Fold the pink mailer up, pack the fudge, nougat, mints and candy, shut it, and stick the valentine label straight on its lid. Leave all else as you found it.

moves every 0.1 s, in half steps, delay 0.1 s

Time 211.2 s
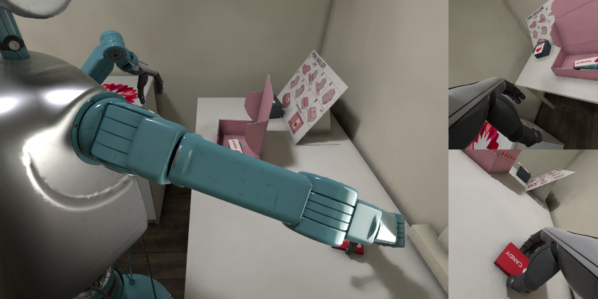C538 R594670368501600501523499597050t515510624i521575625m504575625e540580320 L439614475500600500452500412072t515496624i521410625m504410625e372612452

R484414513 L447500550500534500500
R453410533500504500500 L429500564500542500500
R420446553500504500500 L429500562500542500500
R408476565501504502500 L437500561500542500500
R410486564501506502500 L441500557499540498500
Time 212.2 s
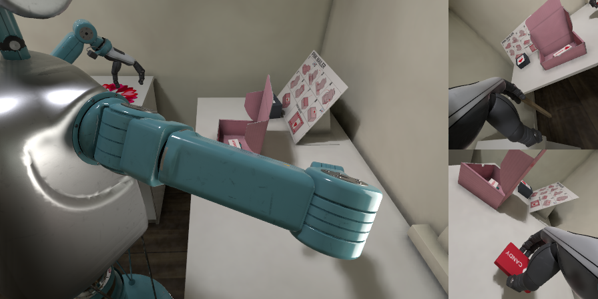C538 R559653393500600501528499596050t515510624i521575626m504575625e538568310 L410614502500600499409500459072t515496624i521410625m504410625e341603456

R453494537 L467498531502520499500
hold
hold
hold
L500502500
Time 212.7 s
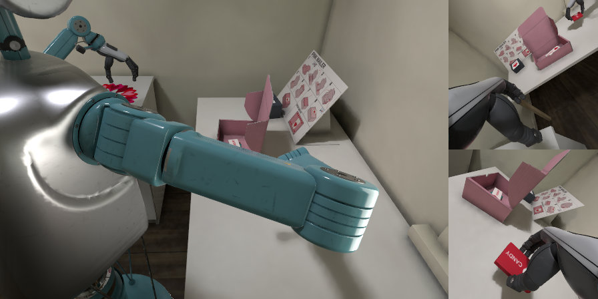C538 R551652399500600502531498595050t515510624i521575626m504575625e539569312 L404613508501600500404501471072t515496624i521410625m504410625e340601457

B501503496
R499500498 B503508488
B506515478
B509522469
B512528460
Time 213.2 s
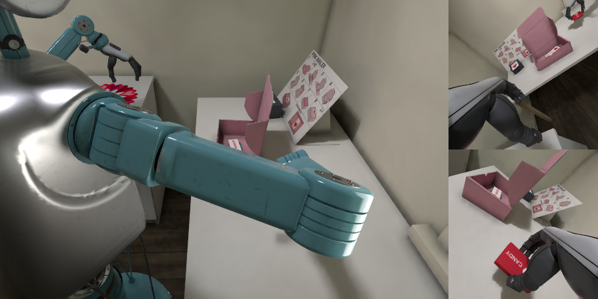C538 R549652396500600502535498594050t515510624i521575626m504575625e532569309 L409613511500600500403500475072t515496624i521410625m504410625e343601466

B515534451
B518539443
B520543437
B521546432
B523549427
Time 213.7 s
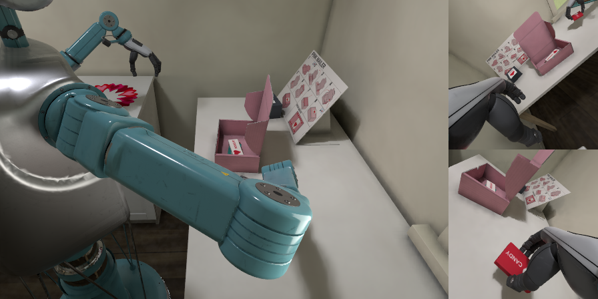C538 R544652386501600502551498586050t515510624i521575626m504575625e513569303 L426613524500600500400500493072t515496624i521410625m504410625e352601490

B524552423
R501500502498502501500 B525554420
B526554419
B526554420
B525553422
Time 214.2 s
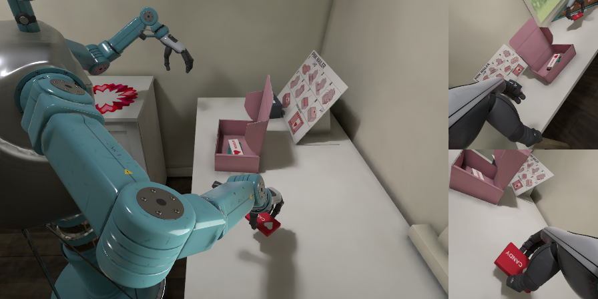C538 R529652370501600501577499564050t515510624i521575626m504575625e470569302 L462613539500600500403500525072t515496624i521410625m504410625e384601533

B524551424
B523549427
B521546432
B519542438
B517537445
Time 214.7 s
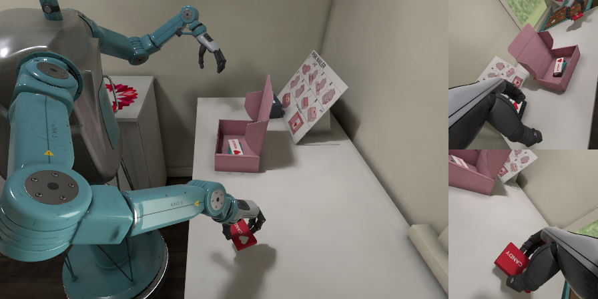C538 R514652360501600501591499541050t515510624i521575626m504575625e439569311 L495614541500600500414500551072t515496624i521410625m504410625e418601556

B514532453
B511526462
B508520471
B506513480
B503507490
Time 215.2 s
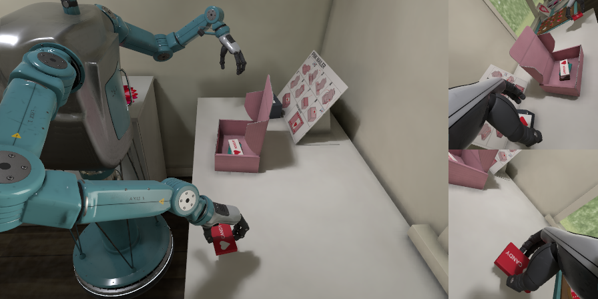C538 R504652357501600500596499527050t515510624i521575626m504575625e425569319 L513614539500600500422500563072t515496624i521410625m504410625e436601564

hold
hold
hold
hold
R499498509
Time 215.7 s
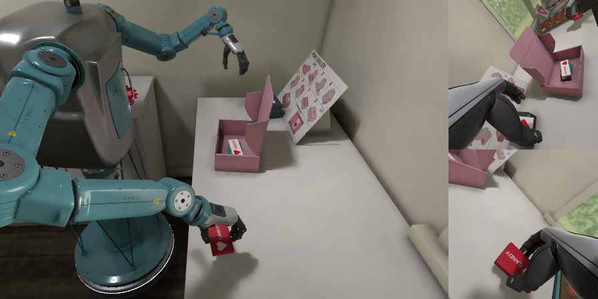C538 R504652357501600500597499526050t515510624i521575626m504575625e425569319 L514613538500600500423500564072t515496624i521410625m504410625e437601564

R497490551500502500500
R494484596500504500500
R495478622500504500500
R494478626500504500500
R493476624500504500500
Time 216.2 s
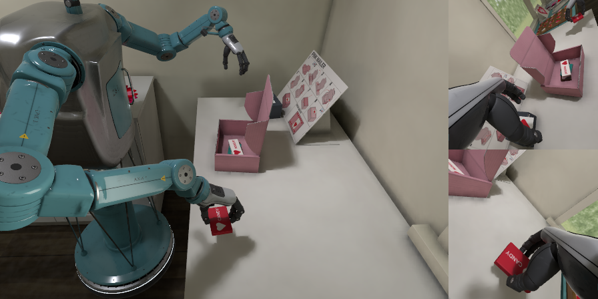C538 R503649376501600500597499523050t515511624i521575626m504575625e433575322 L514614539500600500423500564072t515496624i521410625m504410625e437601565

R493478624500506500500
R493480624e583540554
R492486627500504500500t500518498i500489498
R490492626500504500500
R487500625500504500500
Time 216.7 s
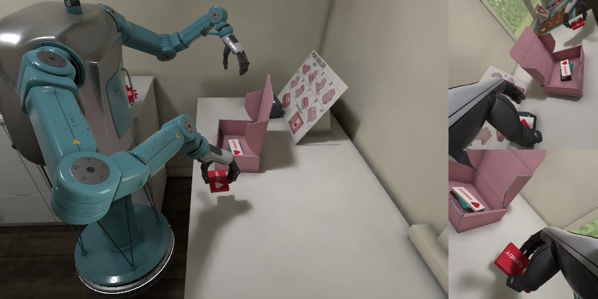C538 R501644409501600500598499519050t515511624i521575626m504575625e454587337 L514613539500600500423500564072t515496624i521410625m504410625e437601565

R487506625500504500500e574550604
R487510625500506500500e565544614
R495510623e555538622
R504510624500504500500e545532624
R530508618500504500500e538520621
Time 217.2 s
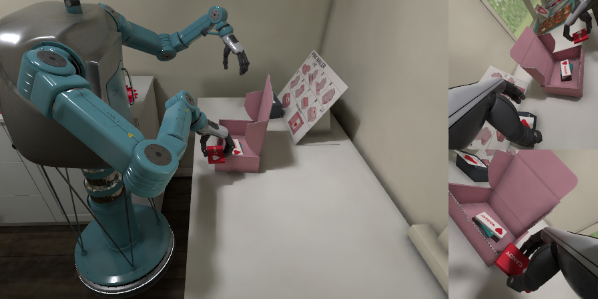C538 R499646441501600500599499515050t515511624i521575625m504575625e470598367 L514613539500600500423500564072t515496624i521410625m504410625e437601565

R554504609502506499500e530506613
R569504593e522496599
R571512577502504499500e512494586
R557538548e501504560
R541560524
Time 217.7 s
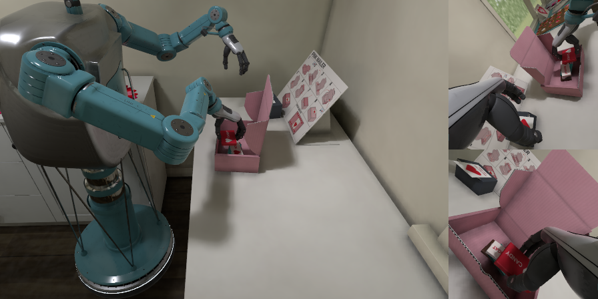C538 R513649466500600500599500510050t515511624i521575625m504575625e475598392 L515613539500600500423500564072t515496624i521410625m504410625e437601565

R522564506
R510550498
R503528497
hold
R502502499
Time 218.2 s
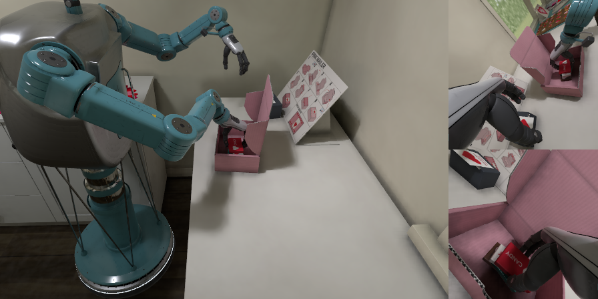C538 R517661467501600500599499510050t515511624i521575625m504575625e472602394 L514613539500600500423500564072t515496624i521410625m504410625e437601565

Rt502518499
hold
Rt502516499i500491498
R500502500t500507499i500496499m500497499
R500506500t499500500i500501500m500501500
Rt500499500
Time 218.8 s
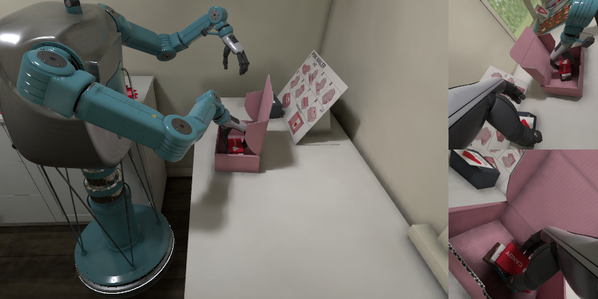C538 R517661467501600501599499510051t515510624i521576625m504575625e472602394 L514613539500600500423500564072t515496624i521410625m504410625e437601565

Rt500499500i500502500m500502500
R495468498499500498500t500498500i500502500m500502500
R487418499t500496500i500504500m500504500
R477382497501500491500t500493500i500511500m500511500e523458477
R468376492504498483500t500497500e521456474
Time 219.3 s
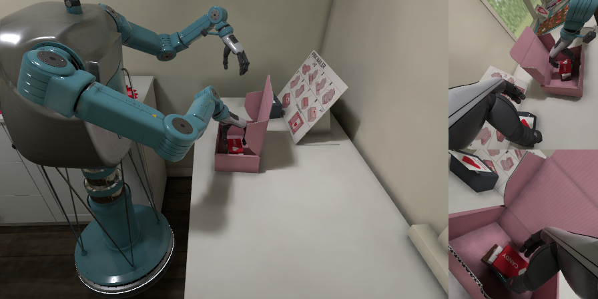C538 R516654467502600501599498510057t515507624i521579625m504579625e474600393 L515614539500600500423500564072t515496624i521410625m504410625e437601565

R465378489505498476500t500501500i500506500e516460472
R463378485505498472500e514464477
R465380484506498467500e515462483
R472380484507498465500e515458485
R502390478509498464500e512456478
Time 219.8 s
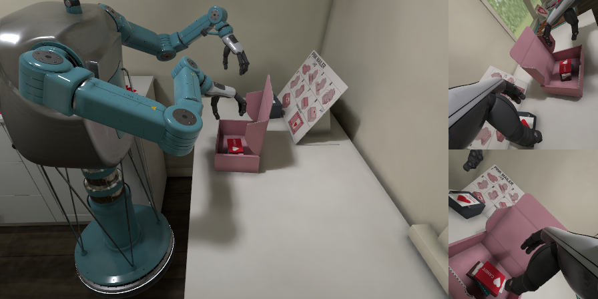C538 R508619464527596506595472512068t515505624i521588625m504588625e479588385 L514614539500600500423500564072t515496624i521410625m504410625e437601565

R542406471508498462500
R580432469508498462500
R602454468507498465500
R579476476505498476500e493490464
R537490489e497490482
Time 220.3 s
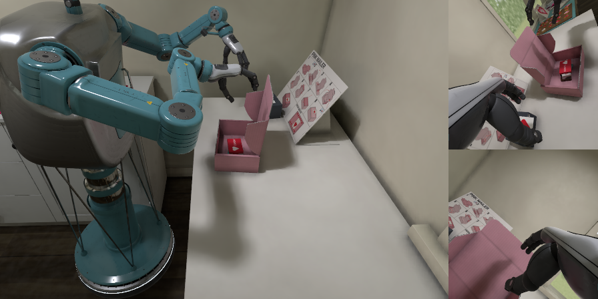C538 R524600457555582513582443510068t515505624i521588625m504588625e479582374 L515613539500600500423500564072t515496624i521410625m504410625e437601565

hold
hold
hold
R538496503500502506500t500504500i500496500m501496500
R570492507499502513500t500510500i500491500m501490500
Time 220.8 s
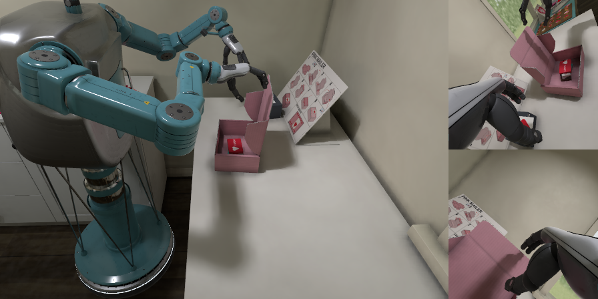C538 R526599457557581514580441510068t515505624i521588625m504588625e479581374 L514614539500600500423500564072t515496624i521410625m504410625e437601565

R575490508500502515500t500502500i500497500m500496500
R559496506499500513500t500505500i500497500m500499500e510480518
R536508504498500510500t500501500i500498500m500498500e505488513
R516520502499500509500t500504500i500495500m500495500e502500510
R505516502t500504500i500495500m500495500
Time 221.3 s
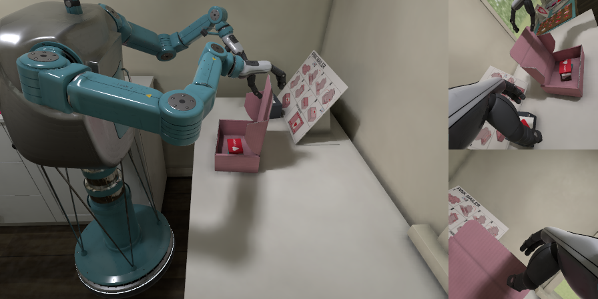C538 R542599458547587512587452510054t515512624i521581626m504581625e481577378 L515613539500600500423500564072t515496624i521410625m504410625e437601565

R502506499501500502500t500504500i500496500m500496500
Rt500504500i500497500m500498500
R500500500t501510499i500493499m500496499
Rt500501500i500499500m500499500
R498502501t500502500i500496500m500495500 L500498496500496500500t500499500m500501500
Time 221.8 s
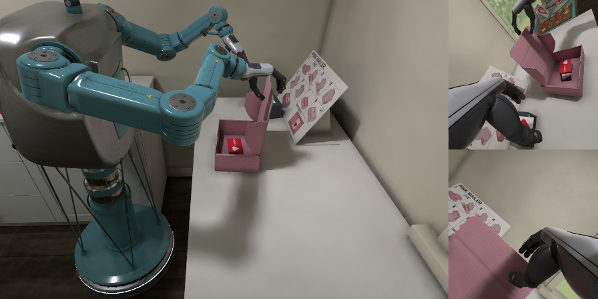C538 R542601458546588512588453510038t516521624i521573625m504575625e481578378 L514613539500600500423500564072t515496624i521410625m504410625e437601565

R497506499t499503500i500496500 L502496488498486501500
R497510499i500495500m500495500 L502492484498480501500
R497510499t500504500i500495500m500495500 L501492482496478502500
R496508502t500504500i500496500m500495500 L499492483496478502500
R498508501i500495500m500495500 L499492483498476501500
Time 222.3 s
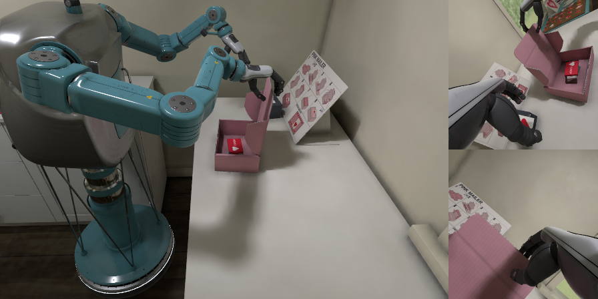C538 R541602458546588512588453510028t515524624i521567625m504568625e480579378 L515612535500600498415501552070t515496624i521410625m504411626e437602564

R498506501t500504500i500495500m500495500 L499492483498476501500
Rt500504500i500495500m500495500 L501492482496478502500
Rt500504500i500495500m500495500 L499492483496478502500
Rt500504500i500495500m500495500 L499492483498478501500
Rt500504500i500495500m500495500 L499492483498478501500
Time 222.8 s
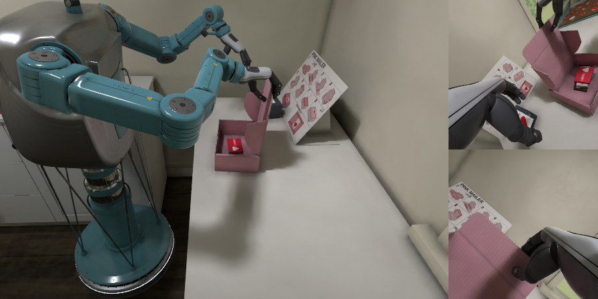C538 R541603458546588512588453510015t515530624i521560626m504560625e480580378 L515610531499600496406501533070t515496624i521410625m504411626e438603562

Rt500504500i500494500m500495500 L499492483496478502500
Rt500504500i500494500m500495500 L498492484496478502500
Rt500504500m500495500 L498492484498478501500
Rt500501500i500497499m500500499 L496494486498482501500
R500502500t501516494i499488495m500497497
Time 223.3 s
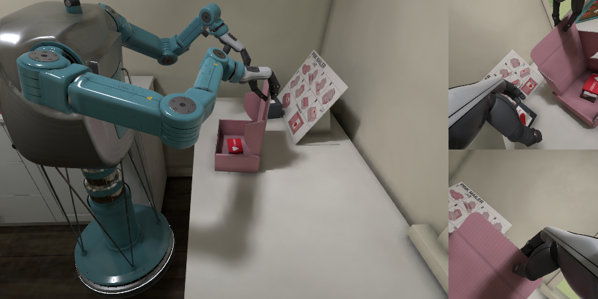C538 R541603458546588512588453509006t515533625i521555626m504553625e480579378 L514608526500600493401501514070t515496624i521410625m504411626e440604559

Rt503530486i498480490m500492495
Rt505539479i498475486m500489494
Rt505536480
Ri497476487
Rt505535481m502491496
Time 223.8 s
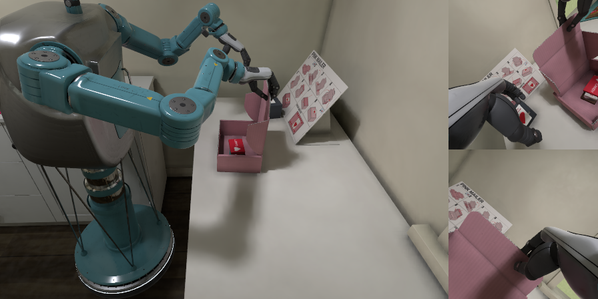C538 R541604458545588512588453509000t515538623i521551625m502550622e480580378 L514608526499600493401500512070t515496624i521410625m504411626e440604559

R500496500
hold
hold
R500498500
hold
hold
